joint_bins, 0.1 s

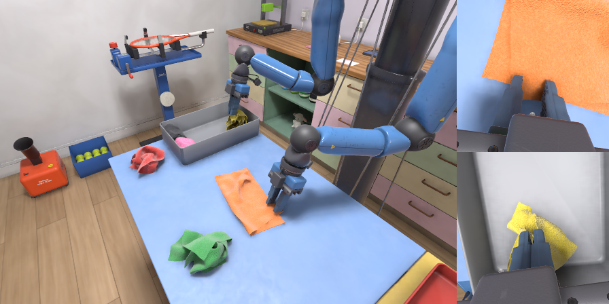R joints 38 -15 132 11 -103 -37, 335 -363 101, 29 1 -96, 5 -100 0, 4. L joints -25 -1 102 -7 -82 20, 475 60 20, 34 -2 -94, -8 -100 0, 25. Torso joints 702. Base. Camera 850 402 607, -42 -66 -62, -83 56 -3

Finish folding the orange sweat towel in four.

128 128 128 128 128 128 0 128 128 127 128 129 128 69 128 128 128 128
